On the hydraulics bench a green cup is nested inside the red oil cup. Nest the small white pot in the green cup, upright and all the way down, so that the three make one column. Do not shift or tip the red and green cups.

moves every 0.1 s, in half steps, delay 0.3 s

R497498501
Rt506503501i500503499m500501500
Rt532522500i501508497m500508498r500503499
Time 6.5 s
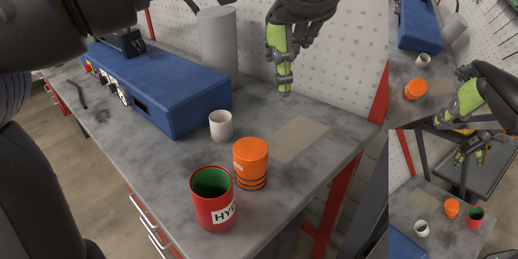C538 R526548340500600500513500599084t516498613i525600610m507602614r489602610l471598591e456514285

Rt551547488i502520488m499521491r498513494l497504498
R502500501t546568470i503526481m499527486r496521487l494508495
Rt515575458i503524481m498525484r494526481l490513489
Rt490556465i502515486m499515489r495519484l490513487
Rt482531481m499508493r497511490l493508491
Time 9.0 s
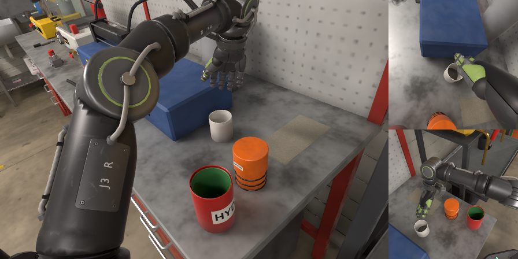C538 R502586386480587455500546589026t554594569i529631587m505640591r482629592l459610580e469539320

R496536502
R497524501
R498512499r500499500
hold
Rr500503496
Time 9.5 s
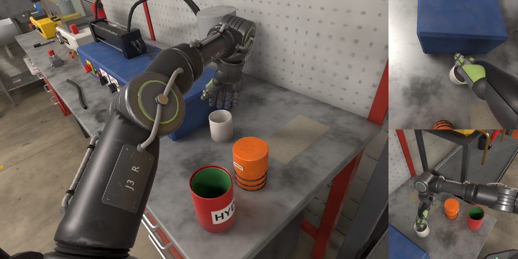C538 R501601390477583450497551586026t553594569i529631587m505640591r482630590l459611579e474550325

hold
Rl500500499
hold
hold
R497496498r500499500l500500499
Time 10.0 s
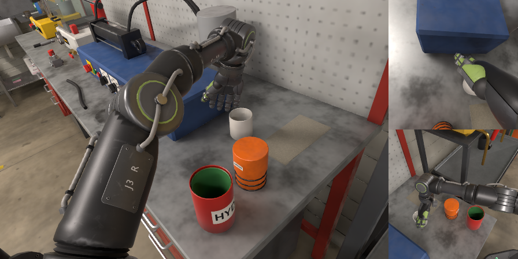C538 R501602390477584450497551586026t553594569i529631587m505640591r482630591l459612579e474550325

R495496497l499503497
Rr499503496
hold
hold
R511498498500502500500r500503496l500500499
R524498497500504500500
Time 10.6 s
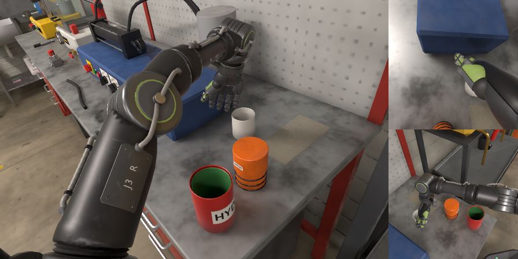C538 R500602390477584450497551586026t553594569i529631587m505640591r482628593l459611579e473550325

R538496494501510498500r500499500
R545496494501514498500l500500499
R542496495503518499500r500503496l500500499
R534498496503518499500l499502497
R520498499503516499500
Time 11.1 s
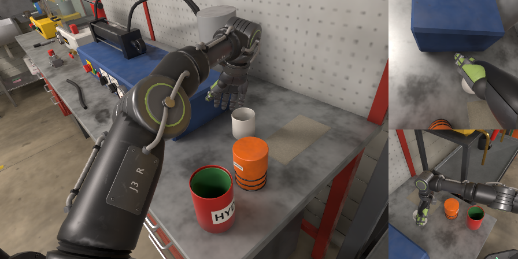C538 R505602389476584451500551586026t553594569i529631587m505640591r482630591l459611580e477552325

R512498501500512500500
R506498499500508500500
R504500498500506500500r500499500l500502497
hold
Rr499503496
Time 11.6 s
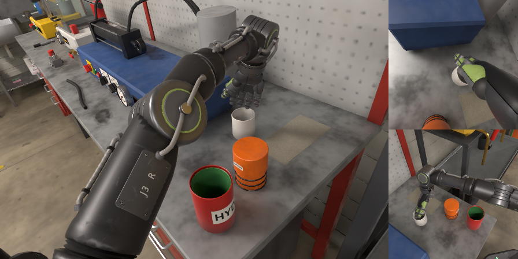C538 R513601389470585456512549586026t553594569i529631587m505640591r482630590l459611580e482554324

hold
hold
R497508498r500503496
R496520495
R496526495r500499500
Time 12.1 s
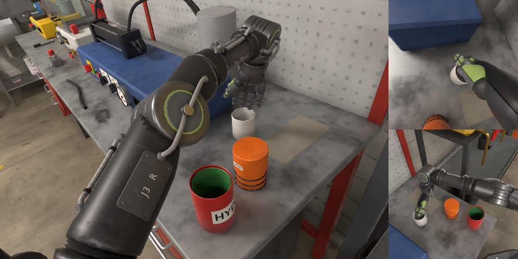C538 R514602389468584457514549586026t553594569i529631587m505640591r482629592l459611580e482554324

R497524498
R501518498r500503496
R505514496
R505508496
R502508497501500498500e494506505
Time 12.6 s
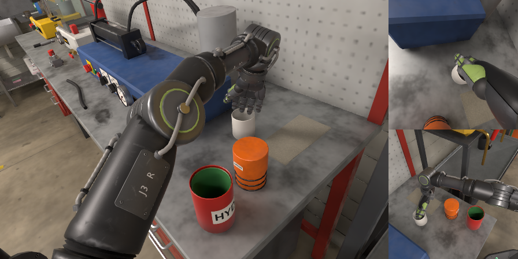C538 R513606389468584457514549586026t553594569i529631587m505640591r482628593l459611579e481554324

R497508498498500489500l500500499
R492510502496500481500r499500500
R486514503494500474500r499502497
R484516501492500473500l500500499
R491510499494500481500l499503497
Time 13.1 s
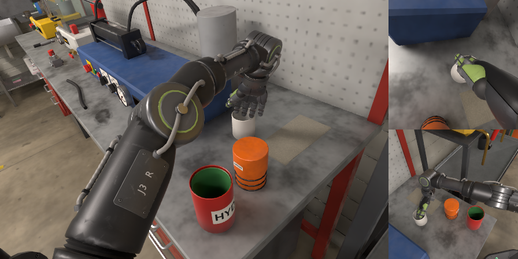C538 R515610389471585456515549586026t553594569i528631587m505640591r482630590l459611579e479555325

Ri500499501
Ri501500500
hold
R497498498i500501500l500500499
hold
